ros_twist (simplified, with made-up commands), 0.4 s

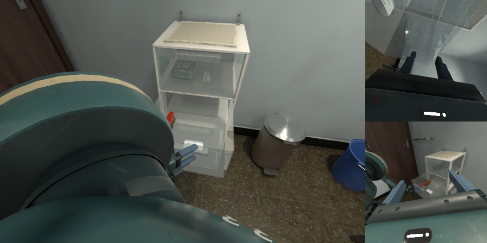R 412 -48 559, -2 100 -7, 99 3 13, 110. L 301 335 180, 99 6 -8, 8 1 100, 50. Camera 75 68 679, 40 59 -70, 83 -56 0

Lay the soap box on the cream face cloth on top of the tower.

right_twist: {linear: {x: 0.000, y: 0.000, z: 0.000}, angular: {x: 0.00, y: 0.00, z: 0.00}}
right_gripper: {position: 0.110}
left_twist: {linear: {x: -0.019, y: -0.027, z: 0.005}, angular: {x: 0.06, y: 0.01, z: -0.04}}
left_gripper: {position: 0.061}
